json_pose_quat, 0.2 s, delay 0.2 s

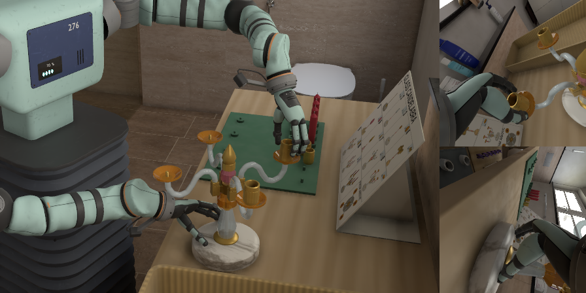R 468 35 36, 80 14 -59, -12 99 8, 80, tips 2 -6 103, 13 88 104, 3 85 105. L 585 140 246, -1 -3 -100, -92 40 0, 44, tips 13 -11 105, 20 -67 105, 6 -67 106. Base. Camera 1036 -834 818, -47 74 -48, 84 55 2
{"right": {"position": [0.468, 0.035, 0.036], "rotation": [0.451, -0.034, 0.890, 0.061], "gripper": 0.080, "thumb": [0.002, -0.006, 0.103], "index": [0.013, 0.088, 0.104], "middle": [0.003, 0.085, 0.105]}, "left": {"position": [0.585, 0.140, 0.246], "rotation": [0.013, 0.548, -0.837, 0.007], "gripper": 0.044, "thumb": [0.013, -0.011, 0.105], "index": [0.020, -0.067, 0.105], "middle": [0.006, -0.067, 0.106]}, "base": [0.000, 0.000, 0.000]}

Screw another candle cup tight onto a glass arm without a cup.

{"right": {"position": [0.469, 0.034, 0.029], "rotation": [0.447, -0.035, 0.892, 0.057], "gripper": 0.078, "thumb": [0.013, -0.006, 0.105], "index": [0.018, 0.085, 0.105], "middle": [0.003, 0.084, 0.105]}, "left": {"position": [0.587, 0.140, 0.245], "rotation": [0.019, 0.816, -0.577, 0.003], "gripper": 0.039, "thumb": [0.013, -0.015, 0.105], "index": [0.020, -0.064, 0.105], "middle": [0.006, -0.063, 0.106]}}
